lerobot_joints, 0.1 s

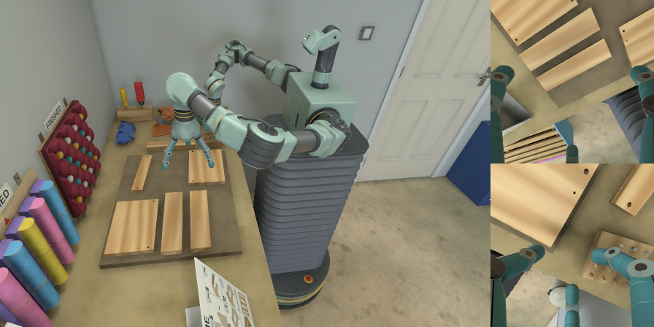R joints 104 54 -114 126 -117 89 -47, 398 -256 132, 0 1 -100, 1 -100 -1, 60, tips 0 -46 147, 30 17 147, -30 17 147. L joints 112 36 -94 90 -115 122 -77, 517 198 325, 0 0 -100, 0 -100 0, 142, tips 0 82 147, 71 -41 147, -71 -41 147. Torso joints 394. Base. Camera 484 946 900, -16 -76 -63, -99 16 6
{"right_j1.pos": 103.8, "right_j2.pos": 54.5, "right_j3.pos": -114.0, "right_j4.pos": 125.8, "right_j5.pos": -117.3, "right_j6.pos": 88.8, "right_j7.pos": -46.7, "right_grip.pos": 42, "right_thumb_x.pos": 0.0, "right_thumb_y.pos": -45.5, "right_thumb_z.pos": 146.8, "right_index_x.pos": 29.8, "right_index_y.pos": 17.1, "right_index_z.pos": 146.8, "right_middle_x.pos": -29.7, "right_middle_y.pos": 17.0, "right_middle_z.pos": 146.9, "left_j1.pos": 111.6, "left_j2.pos": 36.0, "left_j3.pos": -93.7, "left_j4.pos": 90.4, "left_j5.pos": -114.8, "left_j6.pos": 122.4, "left_j7.pos": -77.0, "left_grip.pos": 100, "left_thumb_x.pos": 0.0, "left_thumb_y.pos": 82.0, "left_thumb_z.pos": 146.6, "left_index_x.pos": 71.1, "left_index_y.pos": -41.0, "left_index_z.pos": 146.5, "left_middle_x.pos": -71.1, "left_middle_y.pos": -41.0, "left_middle_z.pos": 146.5, "t1.pos": 394.4, "forward.pos": 0.0, "left.pos": 0.0, "turn_left.pos": 0.0}

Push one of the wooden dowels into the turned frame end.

{"right_j1.pos": 105.1, "right_j2.pos": 61.6, "right_j3.pos": -116.6, "right_j4.pos": 126.5, "right_j5.pos": -118.6, "right_j6.pos": 89.2, "right_j7.pos": -53.0, "right_grip.pos": 27, "right_thumb_x.pos": 0.0, "right_thumb_y.pos": -33.3, "right_thumb_z.pos": 146.9, "right_index_x.pos": 18.8, "right_index_y.pos": 11.2, "right_index_z.pos": 146.9, "right_middle_x.pos": -18.7, "right_middle_y.pos": 11.0, "right_middle_z.pos": 146.9, "left_j1.pos": 111.6, "left_j2.pos": 35.9, "left_j3.pos": -93.7, "left_j4.pos": 90.4, "left_j5.pos": -114.8, "left_j6.pos": 122.4, "left_j7.pos": -77.1, "left_grip.pos": 100, "left_thumb_x.pos": 0.0, "left_thumb_y.pos": 82.0, "left_thumb_z.pos": 146.6, "left_index_x.pos": 71.1, "left_index_y.pos": -41.0, "left_index_z.pos": 146.5, "left_middle_x.pos": -71.1, "left_middle_y.pos": -41.0, "left_middle_z.pos": 146.5, "t1.pos": 394.4, "forward.pos": 0.1, "left.pos": -0.1, "turn_left.pos": 0.0}
